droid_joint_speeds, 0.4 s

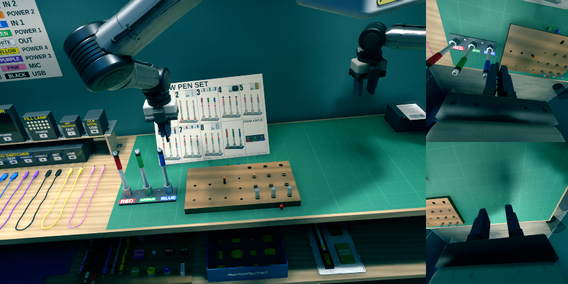R joints -25 32 -19 125 18 -89 55, 210 -260 249, 0 0 -100, -39 -92 0, 32. L joints 33 56 -72 92 57 -62 12, 409 368 227, 0 0 -100, -47 -88 0, 7. Torso joints 704. Base. Camera -465 608 770, 75 -34 -56, -47 -88 -9

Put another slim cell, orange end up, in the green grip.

[0.00, 0.00, 0.00, 0.01, 0.00, -0.01, 0.00, 0.66, 0.03, 0.28, 0.07, -0.18, 0.36, 0.12, -0.51, 0.95, -0.004, 0.000, 0.000, 0.000]
